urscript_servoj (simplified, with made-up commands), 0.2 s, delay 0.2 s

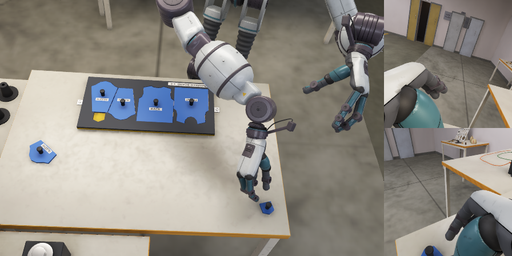R joints 83 -12 -91 52 24 -55 117, 826 389 59, 20 50 -84, 93 -36 0, 17, tips 21 32 153, 23 84 155, 9 54 93. L joints 20 39 22 125 39 -72 66, 650 458 316, 57 -48 -67, -71 -70 -10, 119, tips 21 13 152, 30 -130 154, 6 -130 154. Torso joints 523. Camera 1408 330 1089, -56 -18 -81, -39 92 7
right: servoj([1.4485, -0.2085, -1.5865, 0.9046, 0.4128, -0.9549, 2.0496])
right: rq_move(218)
right: set_thumb([0.021, 0.032, 0.153])
right: set_index([0.023, 0.084, 0.155])
right: set_middle([0.009, 0.054, 0.093])
left: servoj([0.3514, 0.6739, 0.3838, 2.1804, 0.6754, -1.2624, 1.1542])
left: rq_move(0)
left: set_thumb([0.021, 0.013, 0.152])
left: set_index([0.030, -0.130, 0.154])
left: set_middle([0.006, -0.130, 0.154])
set_torso([0.523])

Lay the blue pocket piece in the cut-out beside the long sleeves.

right: servoj([1.4431, -0.2265, -1.5852, 0.8730, 0.4124, -0.9468, 2.0474])
right: rq_move(219)
left: servoj([0.3503, 0.6733, 0.3848, 2.1798, 0.6765, -1.2610, 1.1532])
